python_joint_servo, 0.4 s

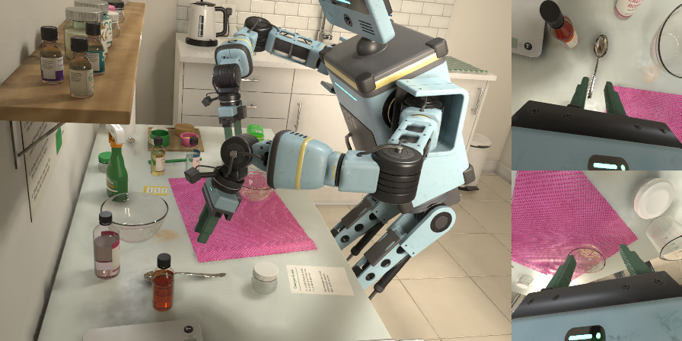R joints 134 30 -112 102 114 -67 -90, 467 -86 139, -16 20 -97, -45 -89 -11, 80. L joints 113 58 -88 90 75 -71 37, 617 387 123, 34 2 -94, 6 -100 1, 30. Torso joints 375. Base. Camera 744 1284 714, -23 -88 -43, -97 20 10
right.servo_j([2.339, 0.521, -1.947, 1.786, 1.987, -1.165, -1.567])
right.gripper.move(0.080)
left.servo_j([1.980, 1.016, -1.534, 1.568, 1.312, -1.235, 0.651])
left.gripper.move(0.030)
torso.move(0.375)
base.move(0.000, 0.000, 0.000)

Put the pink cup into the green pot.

right.servo_j([2.460, 0.455, -1.998, 1.707, 1.890, -1.295, -1.387])
right.gripper.move(0.081)
left.servo_j([1.979, 1.015, -1.534, 1.567, 1.312, -1.235, 0.652])
